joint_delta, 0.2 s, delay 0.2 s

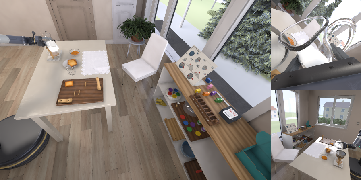R joints -40 73 46 82 -57 -127, 751 330 238, 94 -30 -16, 1 -44 90, 90. Torso joints 518. Base. Camera 591 -1137 942, 49 45 -74, 76 -64 11

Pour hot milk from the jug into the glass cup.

R496507489496491488482 B500500500
